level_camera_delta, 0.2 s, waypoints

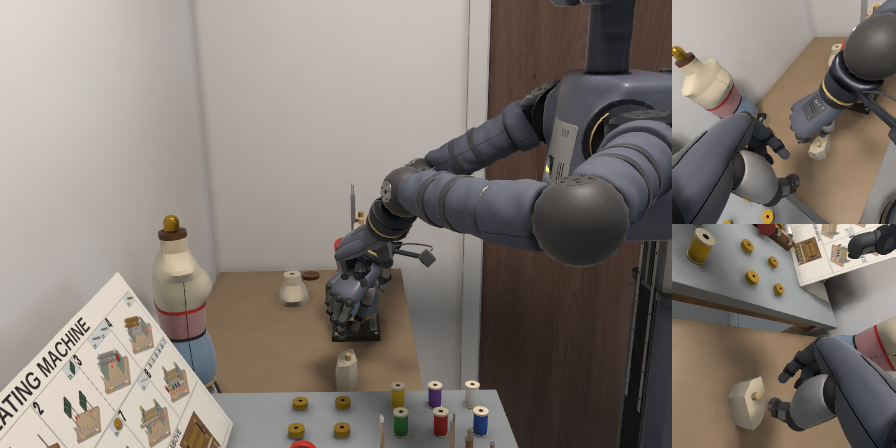R 7 556 1135, -16 98 14, -67 0 -74, 10, tips 15 29 124, 15 65 126, 6 43 74, -10 40 66, -22 39 60. L 48 418 1030, 15 97 21, 81 0 -59, 10, tips 14 -29 124, 15 -65 126, 6 -44 74, -10 -40 66, -21 -39 60. Base. Camera 680, -1 29 96, 100 3 0

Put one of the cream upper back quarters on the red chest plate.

R499520501500500500501t500500500i500500500m500500500r500500500l500500500 L500500500500500500499t500500500i500500500m500500500r500500500l499500499 B500500500
